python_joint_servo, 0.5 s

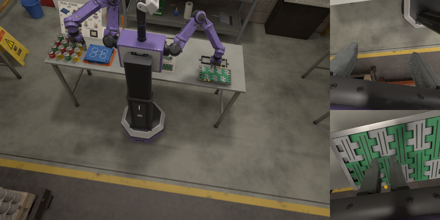R joints 133 24 -64 111 67 -48 85, 214 -617 111, 0 0 -100, -2 -100 0, 20. L joints 148 -8 -123 136 48 -84 53, -7 472 356, 0 0 -100, -29 -96 0, 94. Torso joints 829. Base. Camera -1134 -247 1525, 51 0 -86, 13 -99 7
right.servo_j([2.324, 0.414, -1.122, 1.933, 1.167, -0.844, 1.492])
right.gripper.move(0.020)
left.servo_j([2.588, -0.143, -2.146, 2.370, 0.830, -1.459, 0.929])
left.gripper.move(0.094)
torso.move(0.829)
base.move(0.000, 0.000, 0.000)

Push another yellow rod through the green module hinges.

right.servo_j([2.140, 0.401, -0.947, 1.663, 1.152, -0.920, 1.789])
left.servo_j([2.589, -0.142, -2.146, 2.371, 0.829, -1.457, 0.927])
